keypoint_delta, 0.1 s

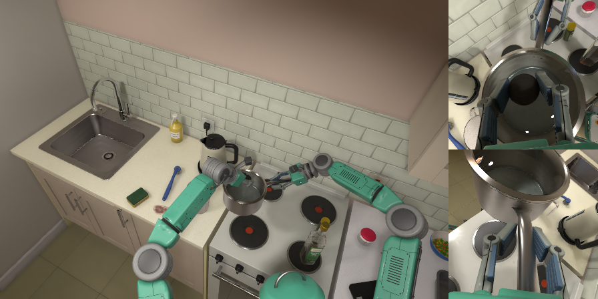R 255 944 752, -81 59 0, -9 -13 99, 21. L 133 881 723, 57 70 44, 60 1 -80, 37. Base. Camera 1265, 3 71 71, 100 -5 0

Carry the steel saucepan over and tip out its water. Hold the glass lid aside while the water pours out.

R478489490491487521495492479 L472488492482498527526499469 B500500500
